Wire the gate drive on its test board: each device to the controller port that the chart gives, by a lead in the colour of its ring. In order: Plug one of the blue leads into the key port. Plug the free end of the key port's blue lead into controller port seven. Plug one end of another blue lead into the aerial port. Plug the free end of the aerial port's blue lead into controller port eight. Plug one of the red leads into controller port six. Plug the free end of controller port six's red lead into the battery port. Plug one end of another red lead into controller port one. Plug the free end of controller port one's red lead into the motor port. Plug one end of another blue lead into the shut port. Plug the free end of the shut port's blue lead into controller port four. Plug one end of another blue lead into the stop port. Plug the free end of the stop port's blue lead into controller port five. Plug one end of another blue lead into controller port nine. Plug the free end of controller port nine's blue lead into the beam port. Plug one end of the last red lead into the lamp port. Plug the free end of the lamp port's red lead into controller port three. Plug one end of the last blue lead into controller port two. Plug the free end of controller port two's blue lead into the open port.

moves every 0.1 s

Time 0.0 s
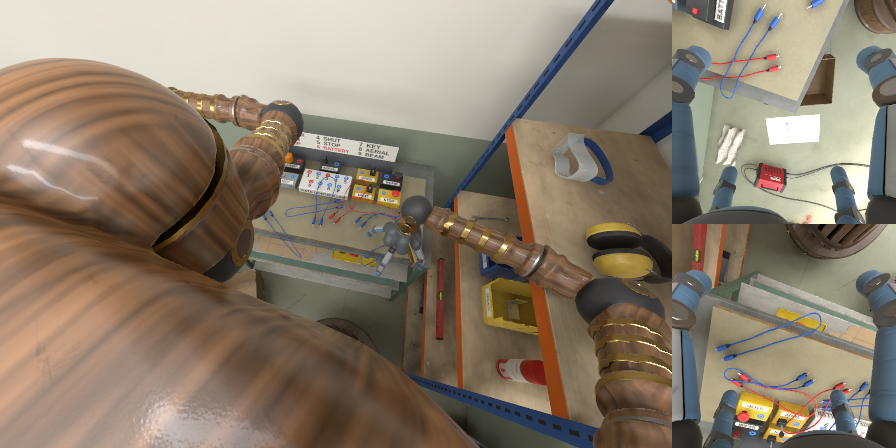C562 R553710335500600500420500560196t500390679i609500679m500609679r391500679e630618267 L365682412500600500580500440195t500610679i610500679m500390679r390500679e464608380 E537562

R500499498 L500499498t500499500i499500500m500501500r501500500
Rt500506500i494500500m500494500r506500500 Lt500494500i494500500m500506500r506500500
Rt500512500i489500500m500489500r511500500 L500498498t500488500i488500500m500512500r512500500
R501499499t500511500i489500500m500489500r511500500 Lt500489500i488500500m500512500r512500500
Rt500509500i489500500m500489500r511500500 Lt500491500i489500500m500511500r511500500
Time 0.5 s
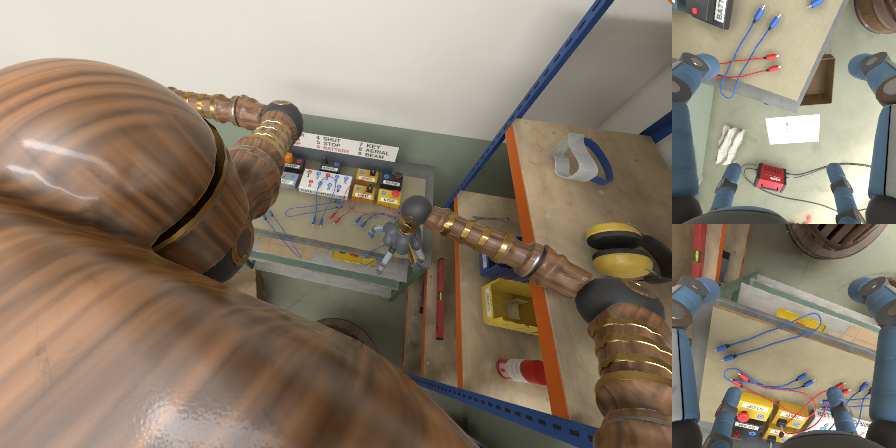C562 R553710335500600500420500560178t500401679i599500679m500599679r401500679e630618267 L365682412500600500580500440178t500599679i598500679m500402679r402500679e464608380 E537562

Rt500506500i489500500m500489500r511500500 Lt500494500i489500500m500511500r511500500
Rt500505500i489500500m500489500r511500500 Lt500495500i489500500m500511500r511500500
Rt500505500i489500500m500489500r511500500 Lt500495500i489500500m500511500r511500500
Rt500507500i489500500m500489500r511500500 Lt500493500i489500500m500511500r511500500
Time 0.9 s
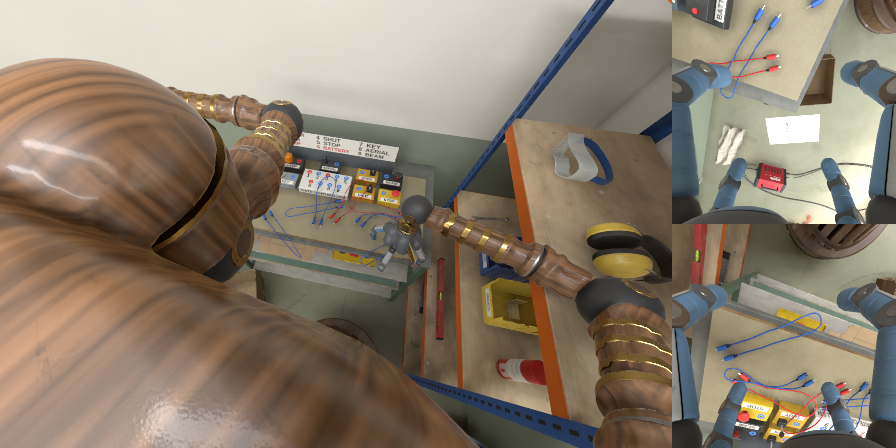C562 R554710335500600500420500560158t500409679i586500679m500586679r414500679e630618267 L365682412500600500580500440157t500591679i585500679m500415679r415500679e464608380 E537562

Rt500508500i489500500m500489500r511500500 Lt500492500i489500500m500511500r511500500
Rt500508500i489500500m500489500r511500500 Lt500491500i488500500m500512500r512500500
Rt500508500i489500500m500489500r511500500 Lt500491500i488500500m500512500r512500500
Rt500509500i489500500m500489500r511500500 Lt500491500i488500500m500512500r512500500
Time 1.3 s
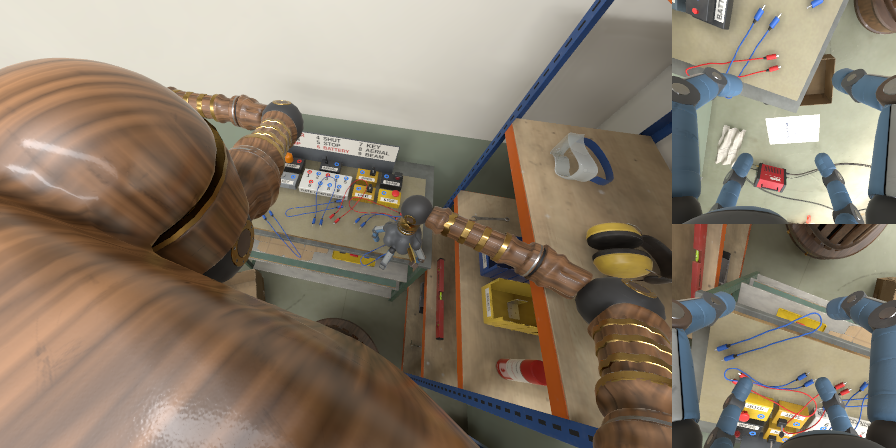C562 R554710335500600500420500560135t500419679i573500679m500573679r427500679e630618267 L365682412500600500580500440132t500580679i572500679m500428679r428500679e464608380 E537562

Rt500509500i488500500m500488500r512500500 Lt500491500i488500500m500512500r512500500
Rt500509500i488500500m500488500r512500500 Lt500491500i488500500m500512500r512500500
Rt500510500i488500500m500488500r512500500 Lt500490500i488500500m500512500r512500500
Rt500511500i487500500m500487500r513500500 Lt500488500i488500500m500512500r512500500
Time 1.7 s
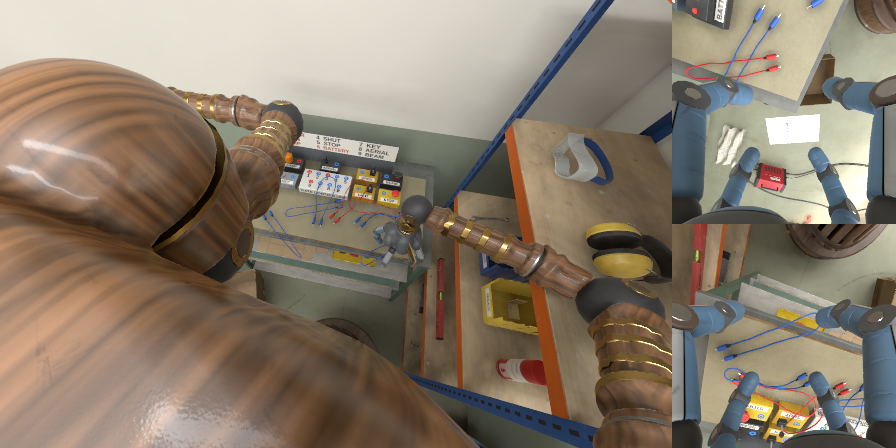C562 R554710335500600500420500560109t500430679i559500679m500559679r441500679e630618267 L365682412500600500580500440106t500569679i557500679m500443679r443500679e464608380 E537562

Rt500512500i487500500m500487500r513500500 Lt500488500i487500500m500513500r513500500
Rt500512500i487500500m500487500r513500500 Lt500488500i487500500m500513500r513500500
Rt500513500i488500500m500488500r512500500 Lt500487500i489500500m500511500r511500500
Rt500513499i494500499m500494499r506500499 Lt500487500i494500500m500506500r506500500
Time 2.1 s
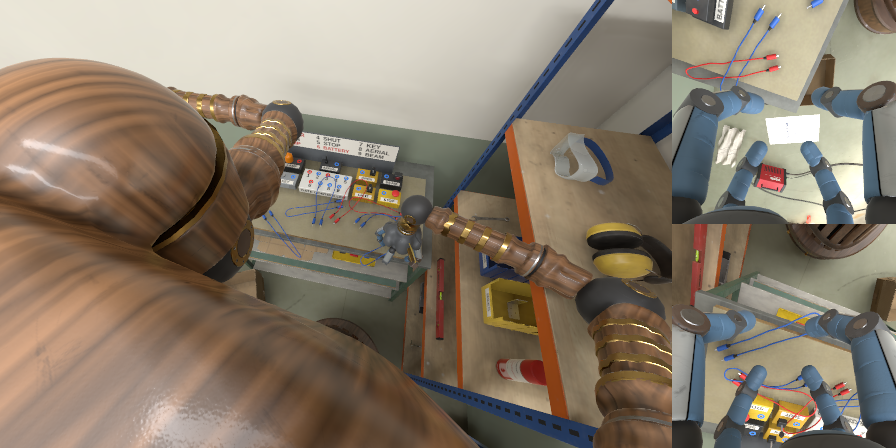C562 R554710335500600500420500560078t500446679i544500679m500544679r456500679e630618267 L365682412500600500580500440076t500553679i543500679m500457679r457500679e464608380 E537562

Rt500513499i495500499m500495499r505500499 Lt500487500i496500500m500504500r504500500
Rt500502499i497500499m500497499r503500499 Lt500495498i491500497m500509497r509500497
Rt500510496i480500493m500480493r520500493 Lt500482492i472500487m500528487r528500487
Rt500502500i499500500m500499500r501500500 Lt500498499i499500499m500501499r501500499
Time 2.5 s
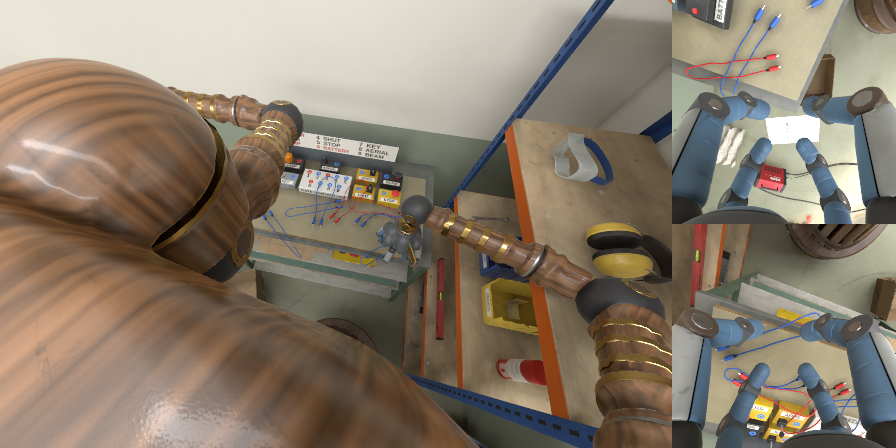C562 R554710335500600500420500560060t500456678i535500677m500535677r465500677e630618267 L365682412500600500580500440049t500539677i530500676m500470676r470500676e464608380 E537562

Lt500489497i489500495m500511495r511500495
Rt500500502 Lt500505505i516500507m500484507r484500507
Rt500502499i497500499m500497499r503500499 Lt500504503
Rt500517493i475500488m500475488r525500488
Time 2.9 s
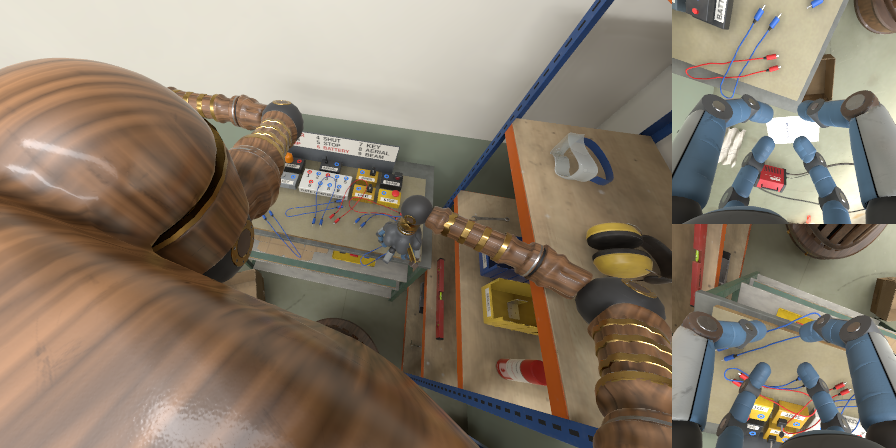C562 R554710335500600500420500560057t500460678i537500678m500537678r463500678e630618267 L365682412500600500580500440051t500536678i534500678m500466678r466500678e464608380 E537562

Rt500501501i502500501m500502501r498500501
Rt500506499i494500498m500494498r506500498
Rt500492504i516500506m500516506r484500506
hold
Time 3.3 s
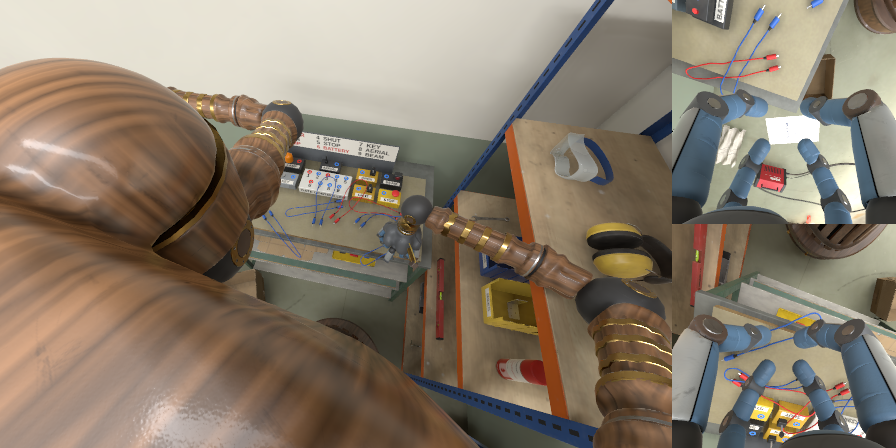C562 R554710335500600500420500560043t500466677i529500676m500529676r471500676e630618267 L365682412500600500580500440058t500539679i539500679m500461679r461500679e464608380 E537562

Rt500495502
hold
R500499498
R500499497 L501498497
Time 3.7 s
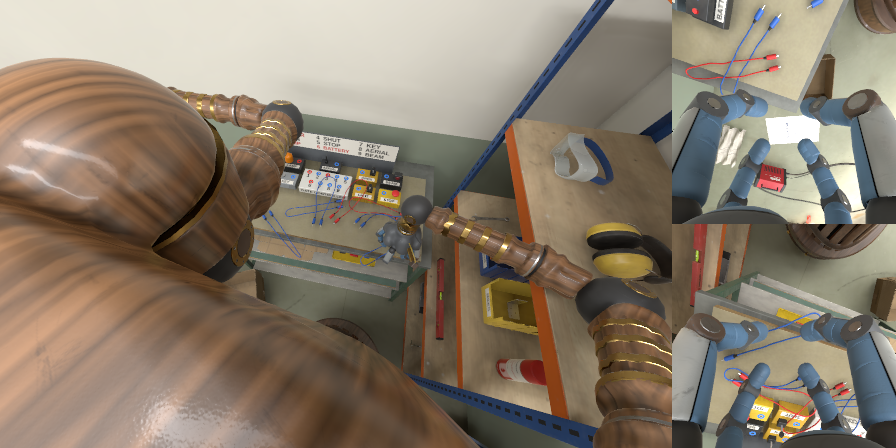C562 R554710335500600500420500560058t500461679i539500678m500539678r461500678e630618267 L365682412500600500580500440058t500539679i539500679m500461679r461500679e464608380 E537562

hold
L501498497
R500499498
hold
B500501501
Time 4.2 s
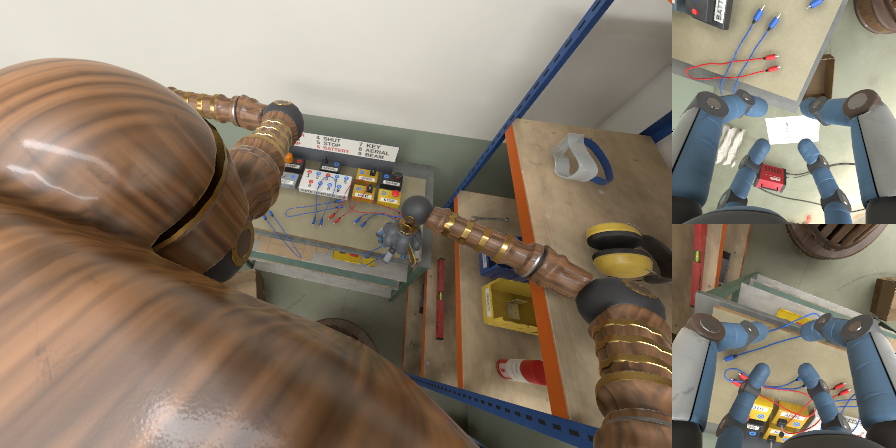C562 R553710334500600500420500560058t500461679i539500678m500539678r461500678e630618267 L365681412500600500580500440058t500539679i539500679m500461679r461500679e464608380 E537562

B503506508
B507515522
B512526538
B515535551
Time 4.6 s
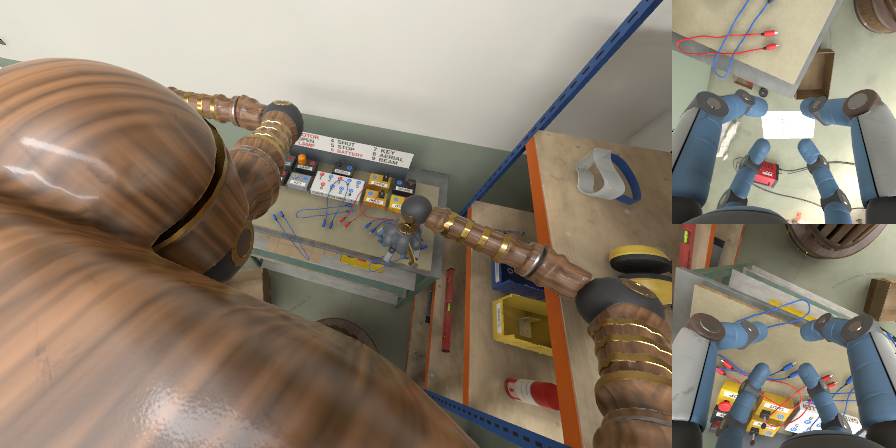C561 R552710336499600500420499560058t500461679i539500678m500539678r461500678e630618265 L364680413499600500580501440058t500539679i539500679m500461679r461500679e466608382 E537562

B518542560
B520547566
B520548568
B518545566
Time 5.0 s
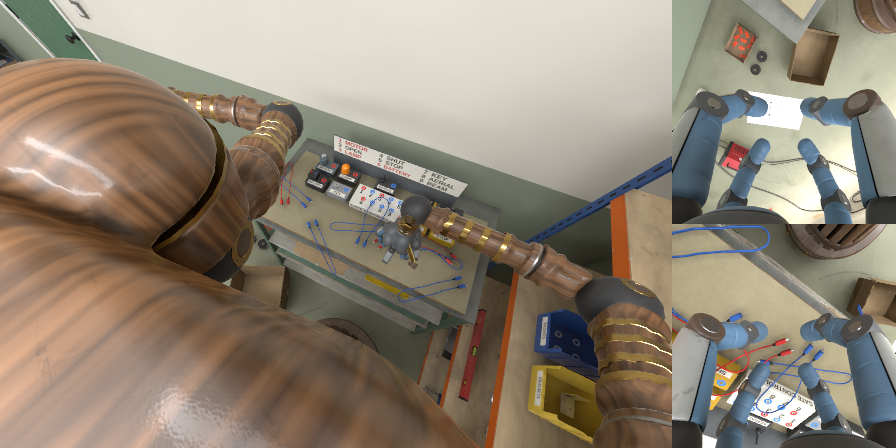C562 R553710334500600499420500560058t500461679i539500678m500539678r461500678e632618259 L365682411500600499580500440058t500539679i539500679m500461679r461500679e469608377 E537562

B516540559
B514533549
L503495495 B510523535
B506513520
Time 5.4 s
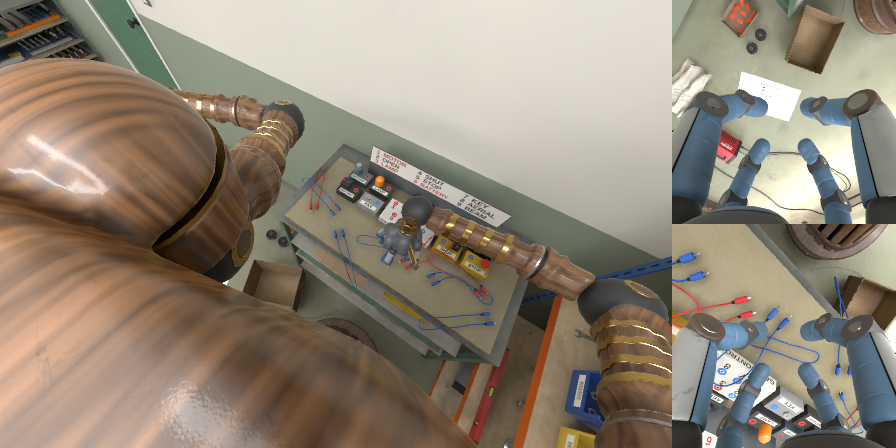C562 R555710333501600499420501560058t500461679i539500678m500539678r461500678e634618263 L366682410501600500580499440058t500539679i539500679m500461679r461500679e468607378 E537562

hold
hold
hold
hold
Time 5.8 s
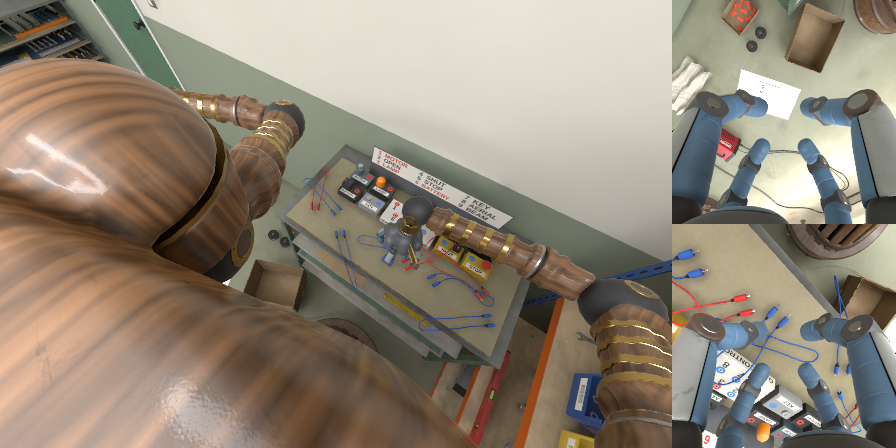C562 R553710334500600500420500560058t500461679i539500678m500539678r461500678e630618267 L365680412500600500580500440058t500539679i539500679m500461679r461500679e464608381 E537562

hold
hold
hold
hold
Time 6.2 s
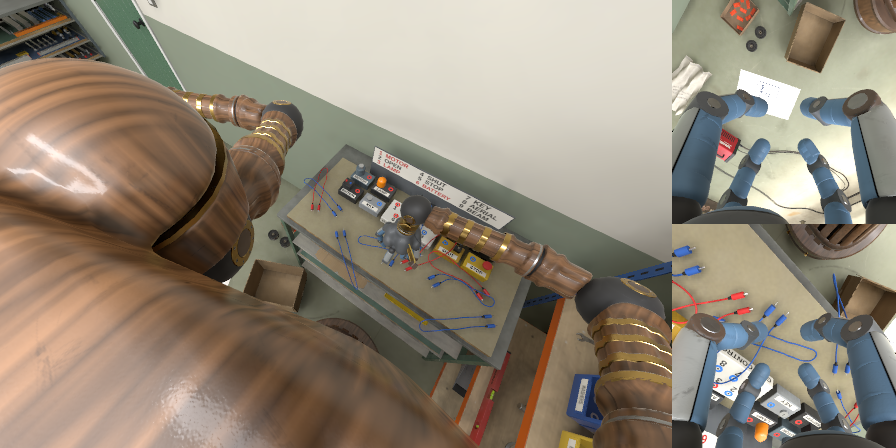C562 R554710334500600500420500560058t500461679i539500678m500539678r461500678e631618267 L365682411500600499580500440058t500539679i539500679m500461679r461500679e465608380 E537562

hold
hold
R500499498
hold
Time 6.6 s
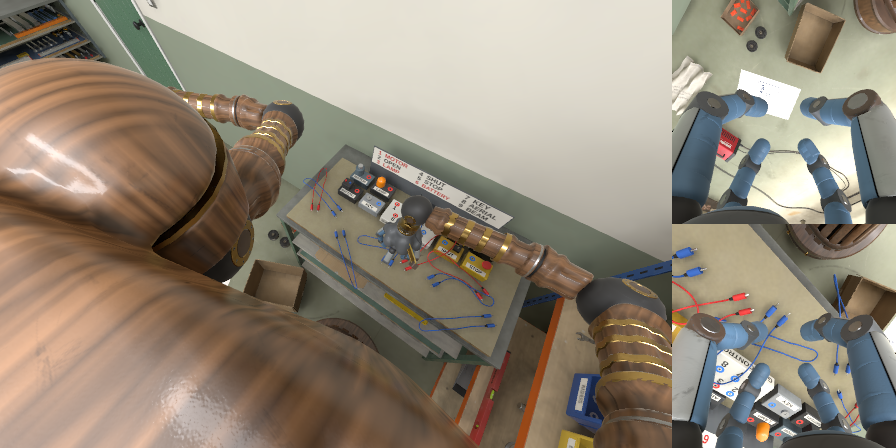C562 R553710334500600500420500560058t500461679i539500678m500539678r461500678e630618267 L365681412500600500580500440058t500539679i539500679m500461679r461500679e464608380 E537562

R499499499e499503503 Le499503501
Re501505503 L499499499e500505502
Re502507503 Le500507502
Re502507503 Le501507503
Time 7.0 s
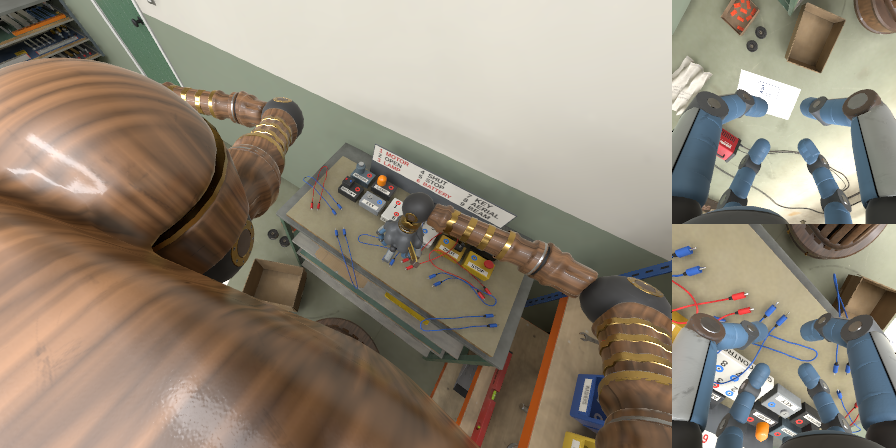C562 R554706334500600500420500560058t500461679i539500678m500539678r461500678e632616267 L365677412500600500580500440058t500539679i539500679m500461679r461500679e465605381 E537562

Re502509504 Le500508503
R500498498e502510504 Le500509503
Re502511504 Le500510503
Re502511505 Le500511503
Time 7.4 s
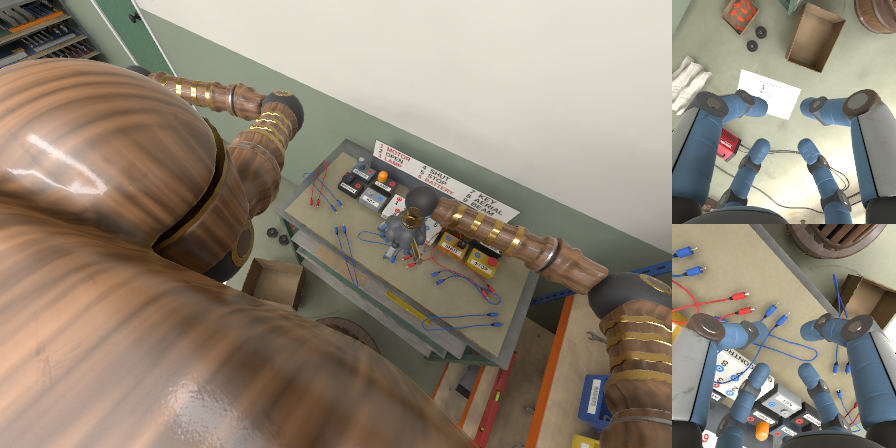C562 R553698334500600500420500560058t500461679i539500678m500539678r461500678e633612268 L365669412500600500580500440058t500539679i539500679m500461679r461500679e465601382 E537562

Re502512505 Le500511504
Re502512505 L500498498e500511504
Re502512504 Le499511503
Re502511504 Le499511503
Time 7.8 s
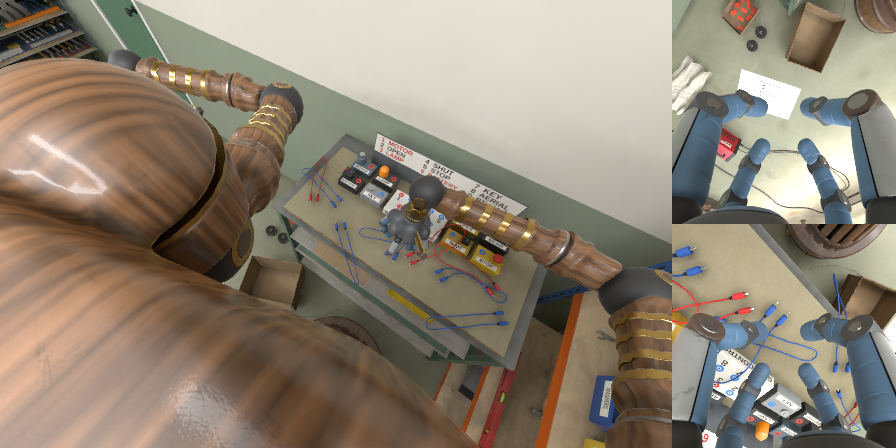C562 R553689334500600500420500560058t500461679i539500678m500539678r461500678e634608269 L365660412500600500580500440058t500539679i539500679m500461679r461500679e465597384 E537562

Re501511505 Le499511503
Re501511505 L500499498e499511503
R500500498e501510505 Le499510503
Re501509504 Le499509502
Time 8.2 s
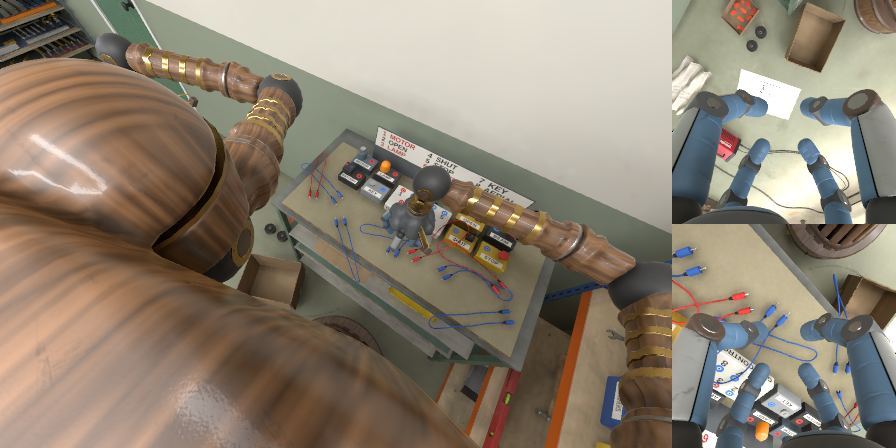C562 R553680334500600500420500560058t500461679i539500678m500539678r461500678e636604270 L365651412500600500580500440058t500539679i539500679m500461679r461500679e465593385 E537562

Re500508504 Le499507502
Re500507503 L500499498e499506501
R500500499e499506503 L500500498e499505501
Re499504503 Le500504500
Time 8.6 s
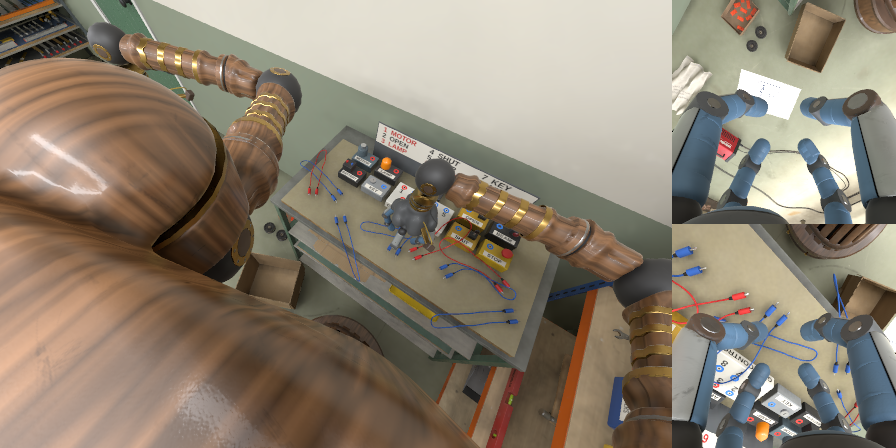C562 R553675335500600500420500560058t500461679i539500678m500539678r461500678e636603271 L365647412500600500580500440058t500539679i539500679m500461679r461500679e464591386 E537562

hold
hold
hold
hold
E493500
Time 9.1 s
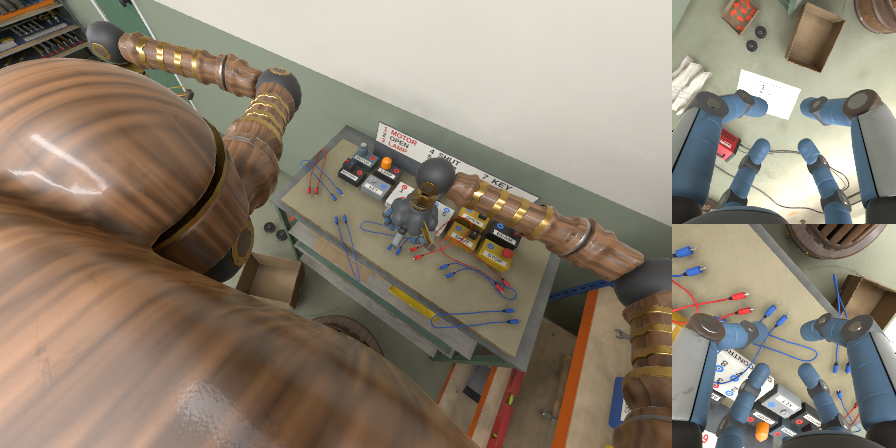C562 R553675335500600500420500560058t500461679i539500678m500539678r461500678e636603271 L365646412500600500580500440058t500539679i539500679m500461679r461500679e464591386 E537562

E471499
E439497
E408496
E390495
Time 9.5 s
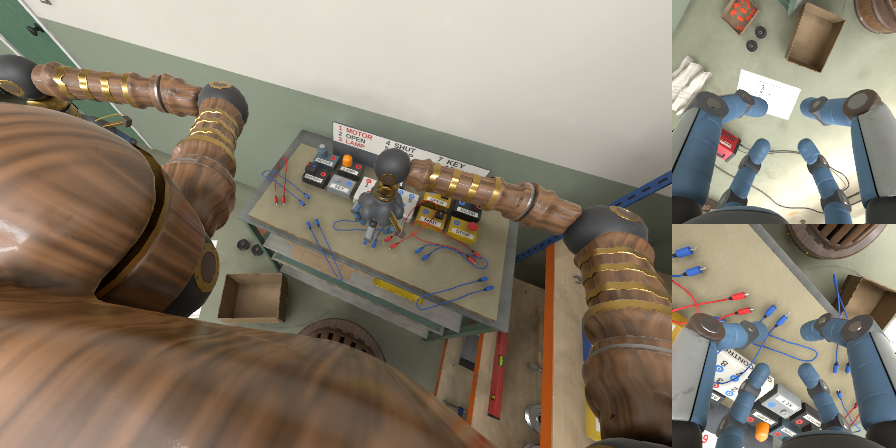C561 R524675345500600500407500537058t500461679i539500678m500539678r461500678e621603306 L322647369500600500593500464058t500539679i539500679m500461679r461500679e425591371 E521561

E391496
R501500498 E412497
E446498
hold
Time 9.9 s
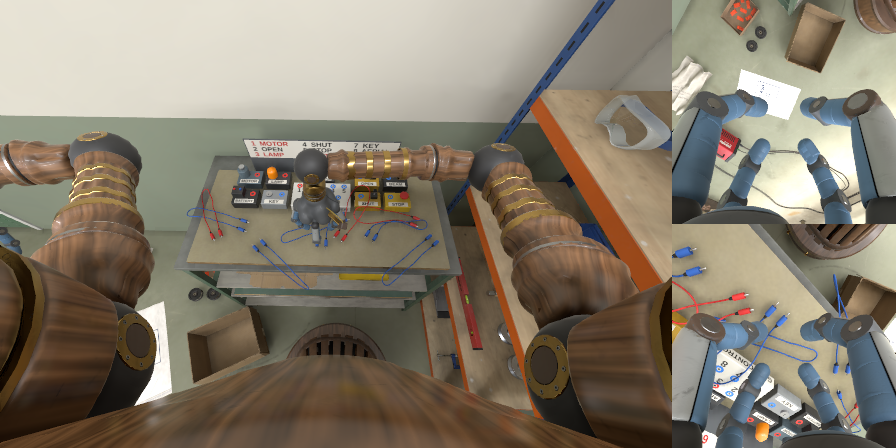C560 R484676347500600500400500502058t500461679i539500678m500539678r461500678e588603344 L286647298500600500600500498058t500539679i539500679m500461679r461500679e381591336 E501560

hold
hold
hold
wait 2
L505497507501501500500
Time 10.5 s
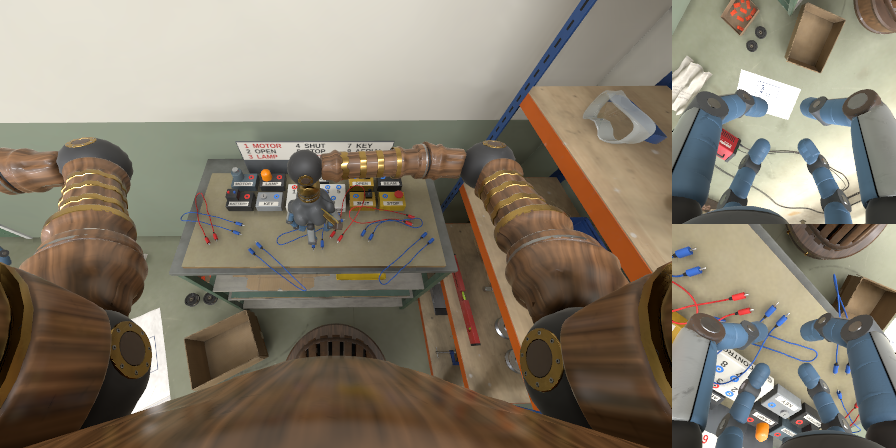C560 R482676346500600500400500500058t500461679i539500678m500539678r461500678e586603346 L285647295500600500600500500058t500539679i539500679m500461679r461500679e380592334 E500560

L509494517503503501500
L515490534507506502500e520491515
L521487549510509502500e528473523
L525484558513513504500e531468524
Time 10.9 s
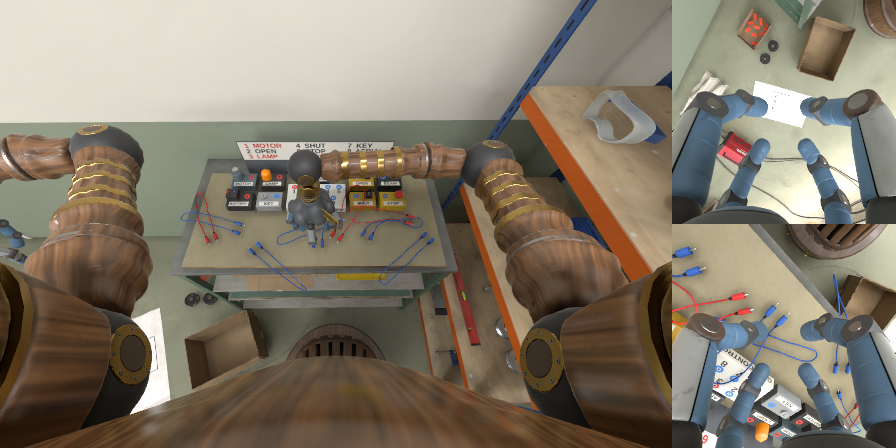C560 R482676346500600500400500500058t500461679i539500678m500539678r461500678e586603346 L289644306499600507600502494058t500539679i539500679m500461679r461500679e388586340 E500560

L527483561516515505500e534476521
L527484561518516507500e533484517
L526484561519517508500e534488515
L526485561520518510500e536489514
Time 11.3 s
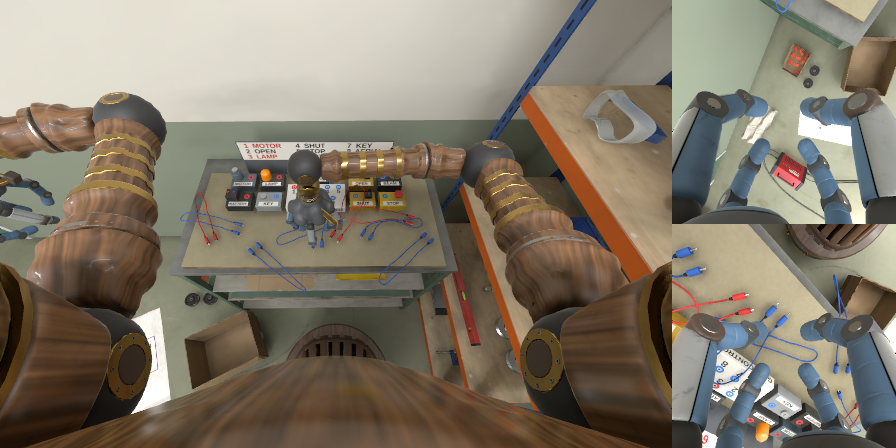C560 R481676346500600500400500500058t500461679i539500678m500539678r461500678e586603345 L301637338493593535594518470058t500539679i539500679m500461679r461500679e403577348 E500560

L526485562520518512500e536491512
L526484562520516513500e536495510
L527484562519515513500e535498508
L527485562518514514500e537500507
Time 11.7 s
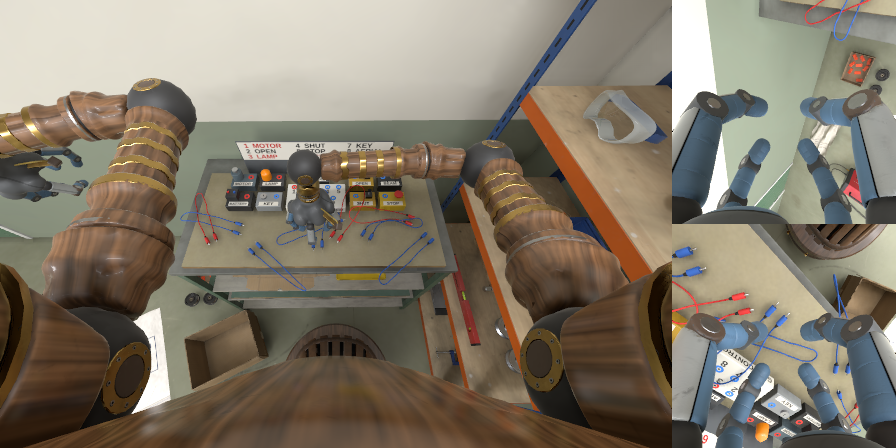C560 R481676346500600500400500500058t500461679i539500678m500539678r461500678e586603345 L312630366489578562579545457058t500539679i539500679m500461679r461500679e419574353 E500560

L526485562516512514500e536502505
L525485559514509512500e536501504
L522487554512507510500e530503502
L516490539508504507500e522503501
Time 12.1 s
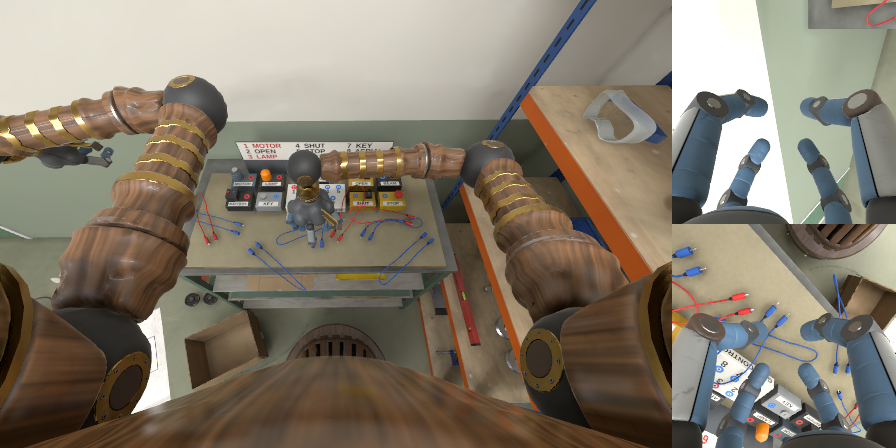C560 R481676346500600500400500500058t500461679i539500678m500539678r461500678e585603345 L322624393487561578562566458058t500539679i539500679m500461679r461500679e433574355 E500560

L510493523504502504500e515500501
L505496510502501502500
hold
L501499498
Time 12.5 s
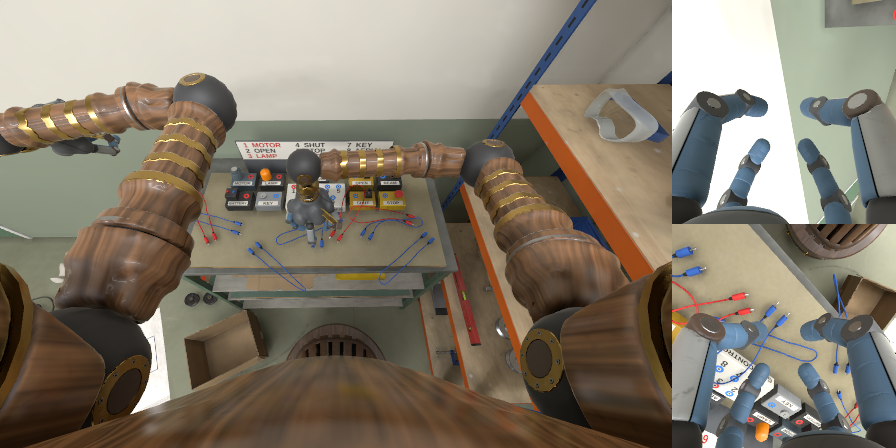C560 R481675346500600500400500500058t500461679i539500678m500539678r461500678e585603345 L324621400486558580558570459058t500539679i539500679m500461679r461500679e437573355 E500560

hold
hold
hold
L501498498
L500498498
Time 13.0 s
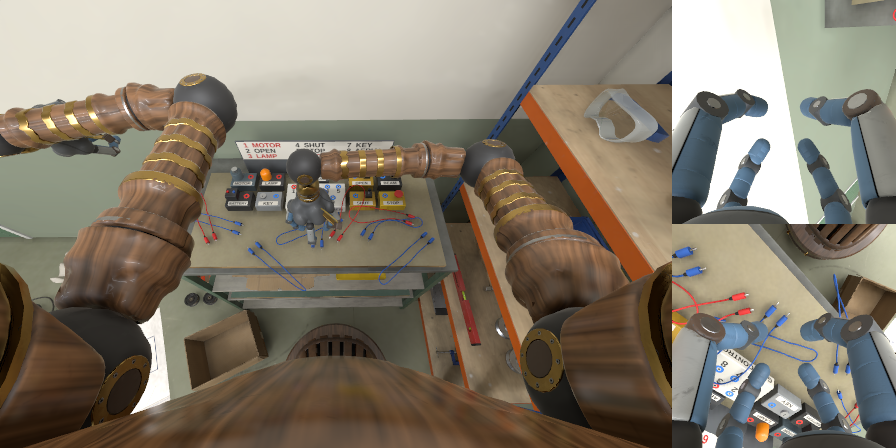C560 R481675346500600500400500500058t500461679i539500678m500539678r461500678e585603345 L324621400486558580558570459058t500539679i539500679m500461679r461500679e437573355 E500560

hold
hold
hold
hold
Le502517498
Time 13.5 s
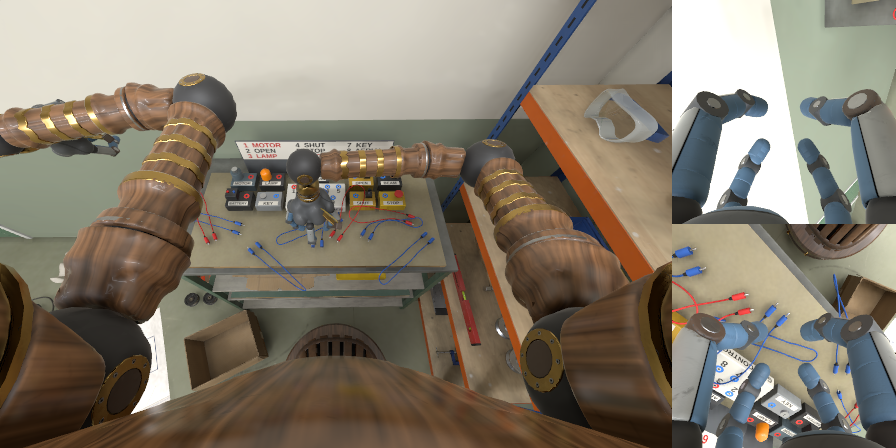C560 R481675346500600500400500500058t500461679i539500678m500539678r461500678e585603345 L324621400486558580558570459058t500539679i539500679m500461679r461500679e437573355 E500560

Le501535495
Le500541493
Le499540492
Le498538491
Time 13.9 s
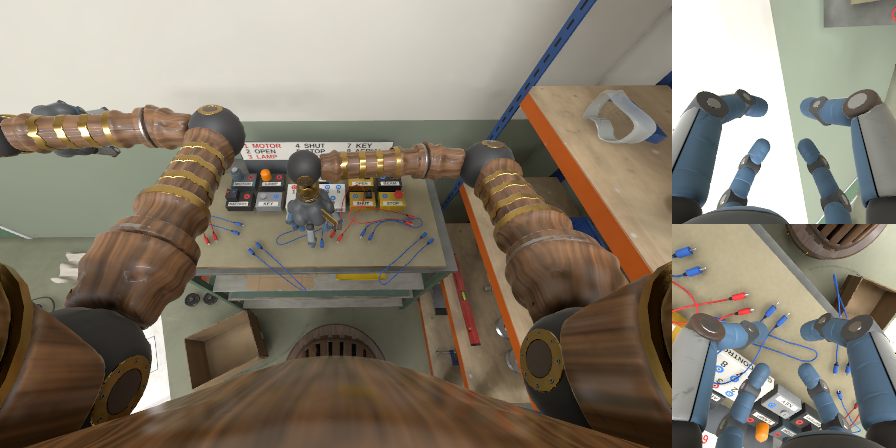C560 R481676346500600500400500500058t500461679i539500678m500539678r461500678e585603345 L324622400486558580559570459058t500539679i539500679m500461679r461500679e437589352 E500560

Le496538489
Le495538487
L501499498e494535487
Le493535486
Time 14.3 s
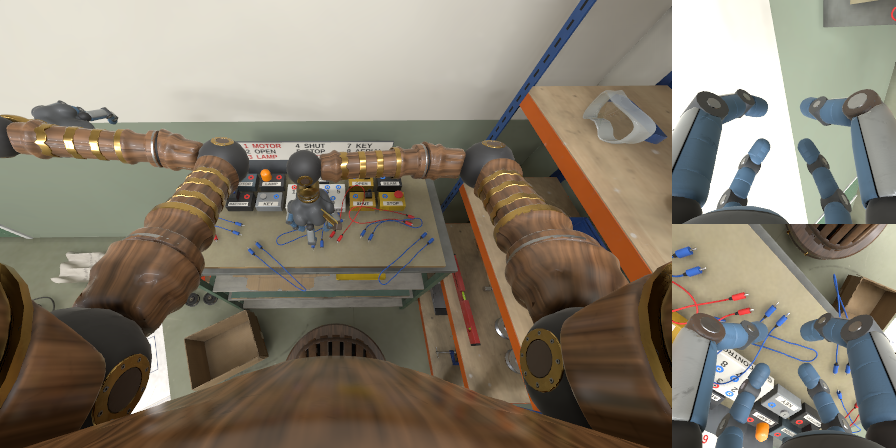C560 R481676346500600500400500500058t500461679i539500678m500539678r461500678e585603345 L324622400486558580559570459058t500539679i539500679m500461679r461500679e435605347 E500560

Le491535484
Le490533483
Le490530483
Le489528483
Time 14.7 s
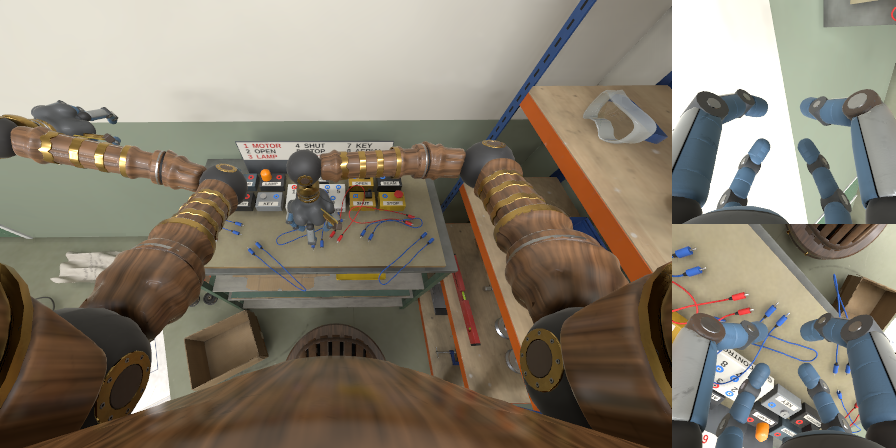C560 R481676346500600500400500500058t500461679i539500678m500539678r461500678e585603345 L324622400486558580558570459058t500539679i539500679m500461679r461500679e430619340 E500560

Le488527482
Le487526481
Le486525480
Le486523480
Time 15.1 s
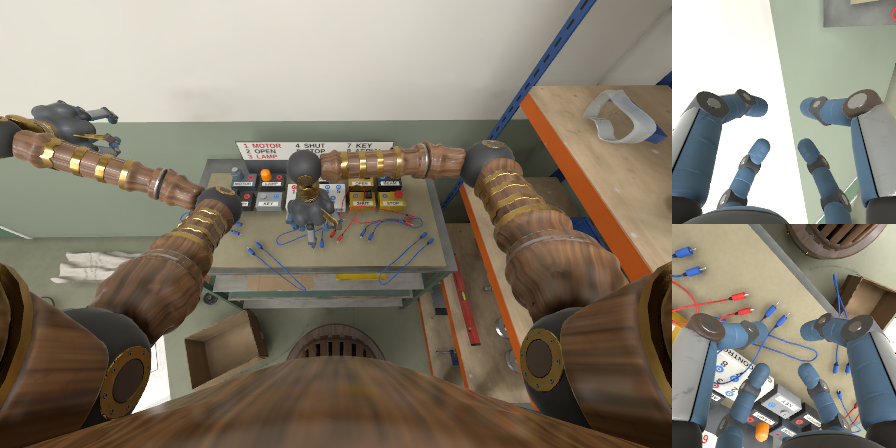C560 R481676346500600500400500500058t500461679i539500678m500539678r461500678e585603345 L324622400486558580558570459058t500539679i539500679m500461679r461500679e424630332 E500560

Le485521480
Le485520480
Le484518480
Le484517480
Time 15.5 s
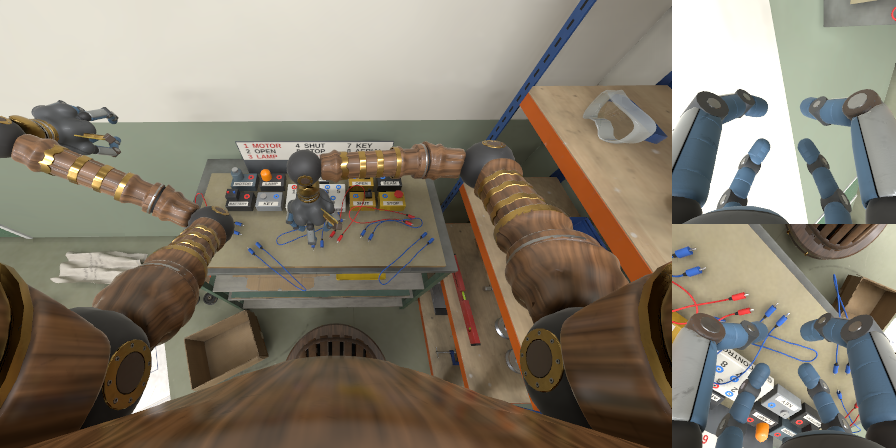C560 R481676346500600500400500500058t500461679i539500678m500539678r461500678e585603345 L324622400486558580558570459058t500539679i539500679m500461679r461500679e418639323 E500560

Le484515480
Le484514481
Le484512481
Le484511481
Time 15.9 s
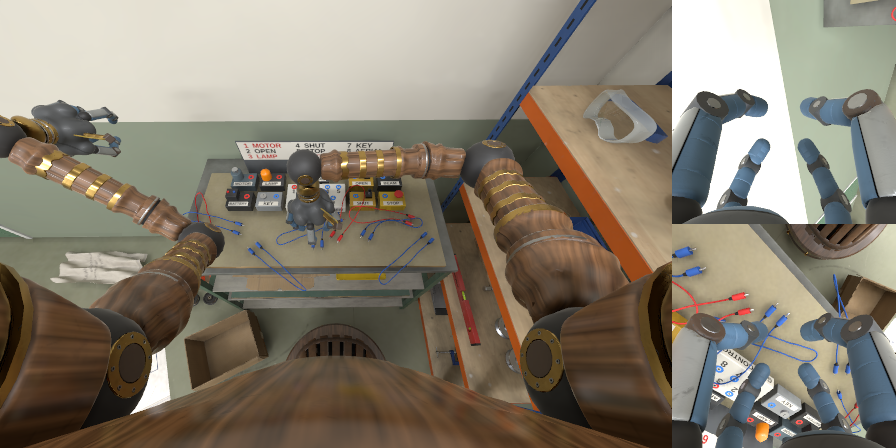C560 R481675346500600500400500500058t500461679i539500678m500539678r461500678e586603345 L324622400486558580558570459058t500539679i539500679m500461679r461500679e410645315 E500560

Le485509481
Le485508482
Le485508482
Le484507483
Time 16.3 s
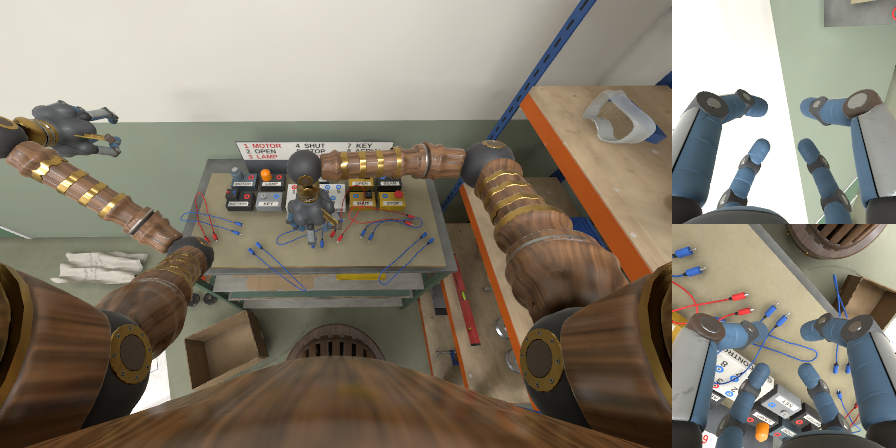C560 R481676346500600500400500500058t500461679i539500678m500539678r461500678e586603345 L324622400486558580558570459058t500539679i539500679m500461679r461500679e404649307 E500560

Le485506483
Le485504484
Le488503487
hold
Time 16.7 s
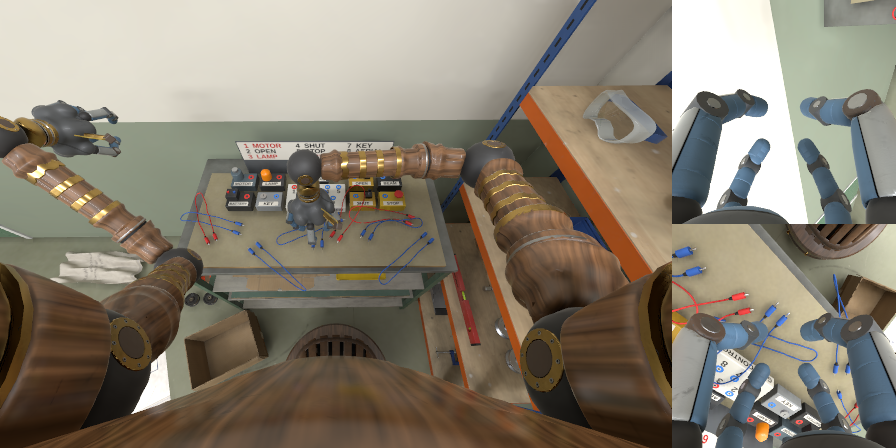C560 R481676346500600500400500500058t500461679i539500678m500539678r461500678e586603346 L324622400486558580558570459058t500539679i539500679m500461679r461500679e398651300 E500560

hold
L528499500500509494500
L555500499500519487500
L564497495500522485500
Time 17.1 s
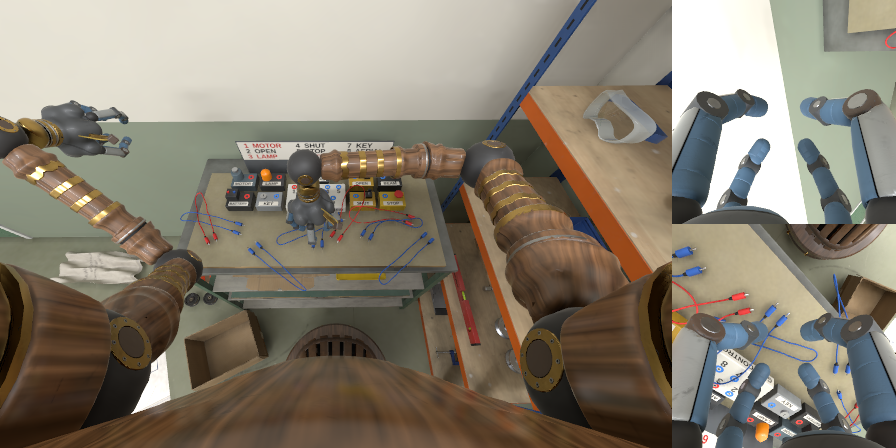C560 R482676346500600500400500500058t500461679i539500678m500539678r461500678e586603346 L336622400502558581559565452058t500539679i539500679m500461679r461500679e398651300 E500560

L559497489498521485500
L538509481492515491500
L516522475486509498500
L504526473484506501500e483500487
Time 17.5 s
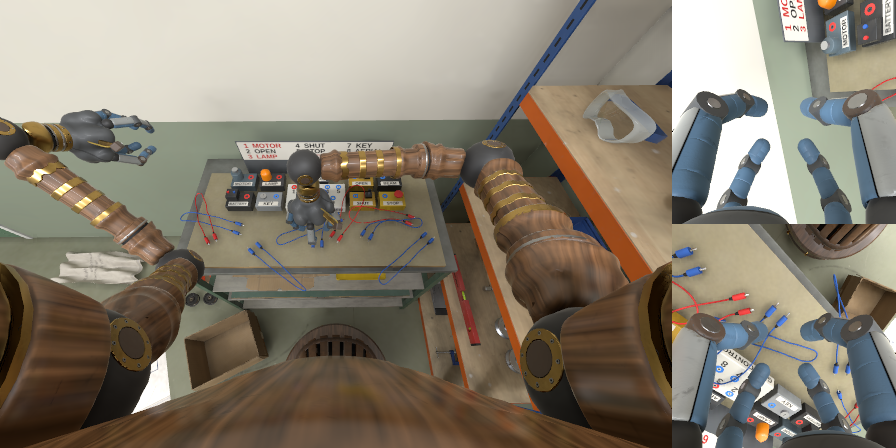C560 R481676346500600500400500500058t500461679i539500678m500539678r461500678e585603346 L353627393526565571554551433058t500539679i539500679m500461679r461500679e398652300 E500560

L500520476487504502500e473500476
L500514479490503502500e470500472
L501512481491503501500e470498473
L502512482491502501500e471496474
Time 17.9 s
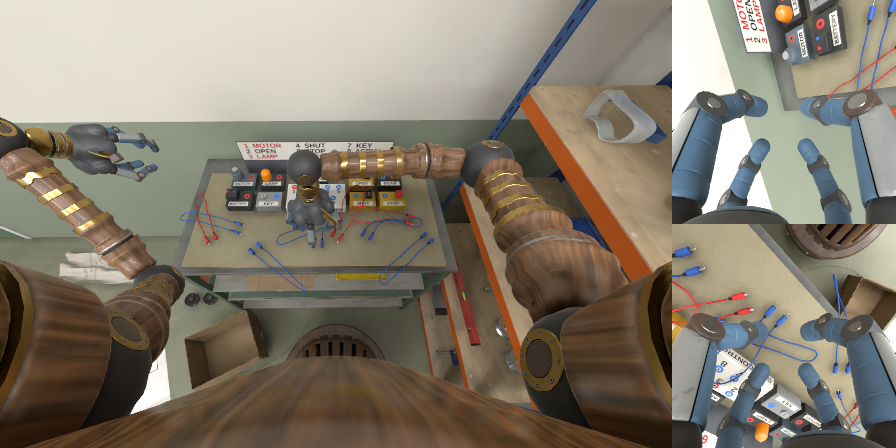C560 R481676346500600500400500500058t500461679i539500678m500539678r461500678e586603346 L354634385527575560550542424058t500539679i539500679m500461679r461500679e387652288 E500560

L501511482491502501500e473494474
L498512479490502503500e471491473
L493512476489501504500e467488472
L490513475488501505500e467485471
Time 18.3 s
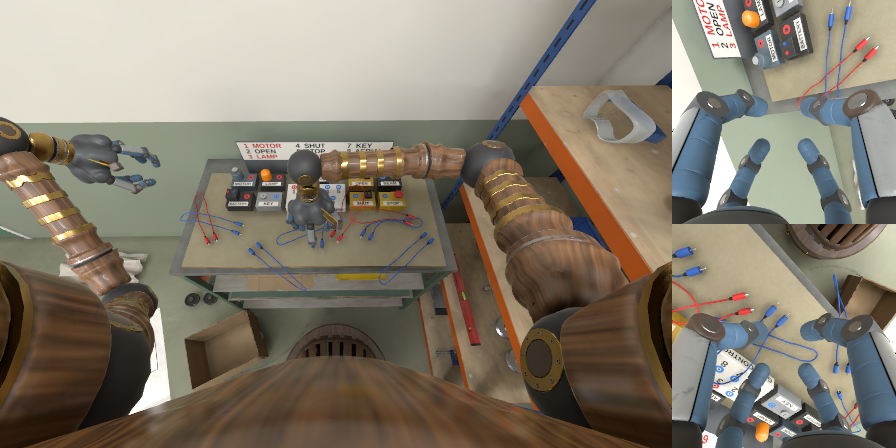C560 R481676346500600500400500500058t500461679i539500678m500539678r461500678e586603346 L352641375525586545547531417058t500539679i539500679m500461679r461500679e374649275 E500560

L489513474488501505500e468482473
L488513470487501506500e464477470
L486512465485501507500e459470466
L484511461483501508500e458462466
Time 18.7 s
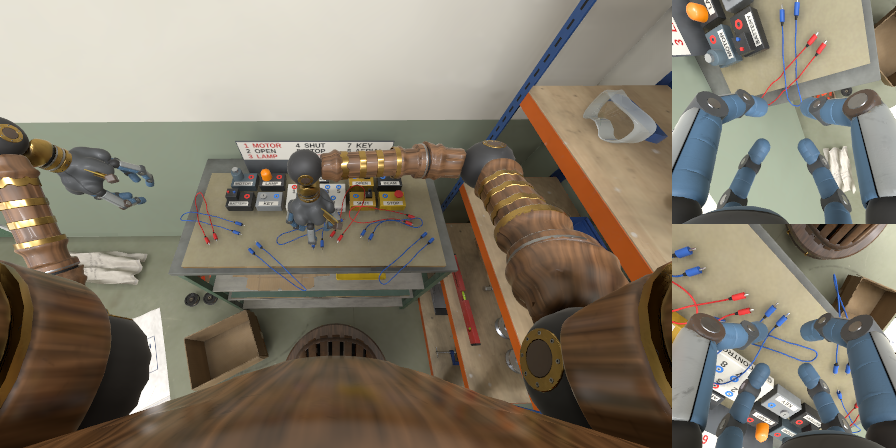C560 R482675346500600500400500500058t500461679i539500678m500539678r461500678e586603346 L346648362516595527544518412058t500539679i539500679m500461679r461500679e359640260 E500560

L480508457481501509500e457453468
L478505455480501509500e458446470
L481502462484501508500e468453478
L491500480492501504500e484475492
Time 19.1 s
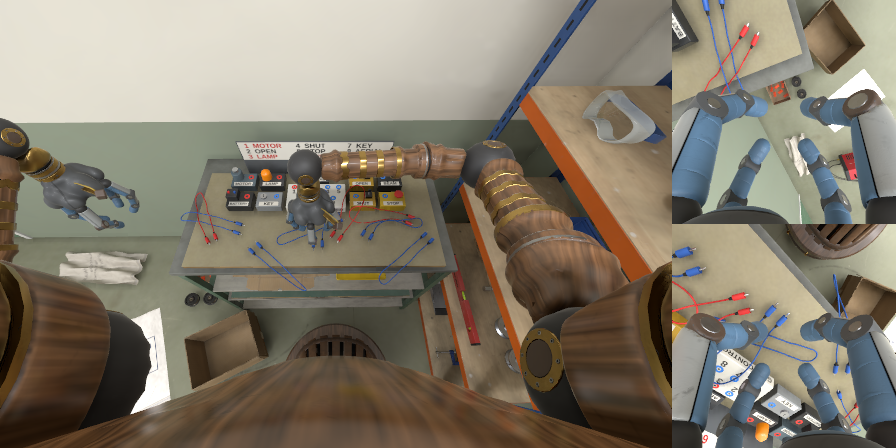C560 R482676347500600500400500500058t500461679i539500678m500539678r461500678e586603346 L337652343503600500542499409058t500539679i539500679m500461679r461500679e344621246 E500560

L499498495
L502498500499500500500
hold
hold
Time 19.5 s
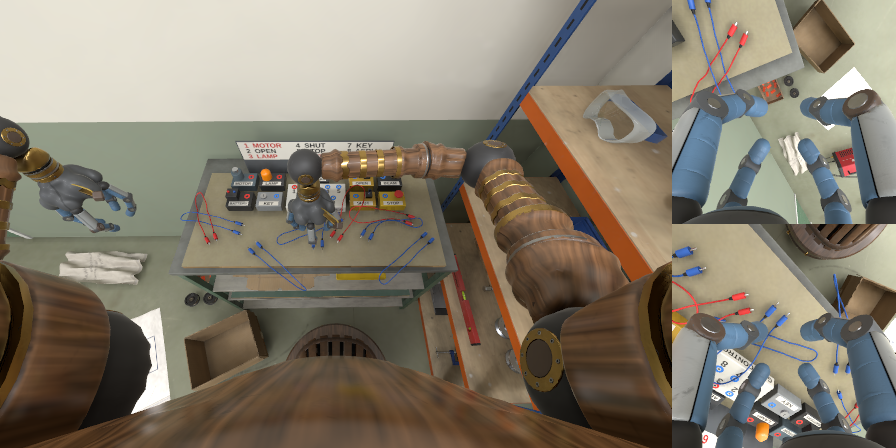C560 R482675347500600500400500500058t500461679i539500678m500539678r461500678e586603346 L336652342502600498541497409058t500539679i539500679m500461679r461500679e342619246 E500560

R502507500500504500500t500505500i496500500m500496500r504500500 L509500502501500499500e497494502
R503518503500510500500t500510500i490500500m500490500r510500500 L520503505501501497500e494488502
R505533508500522500500t500511500i489500500m500489500r511500500 L537507510500503495500e489479504
R507545513501534500500t500504498i494500498m500494498r506500498 L552511516501505492500e486470507
